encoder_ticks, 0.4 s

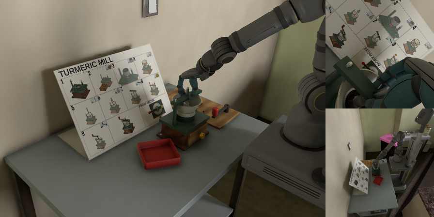R joints -36 -1 -7 129 -47 25 66, 429 148 168, 1 -2 -100, 100 1 1, 19, tips 12 24 104, 17 55 105, 3 55 105. Torso joints 538. Base. Camera -87 907 640, 55 -67 -50, -76 -65 5
1644,2035,1969,3521,1515,2332,2799,19,12,24,104,17,55,105,3,55,105,538,0,0,2048

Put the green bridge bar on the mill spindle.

1643,2034,1969,3521,1516,2333,2798,29,12,18,104,17,61,105,3,61,105,538,0,0,2048
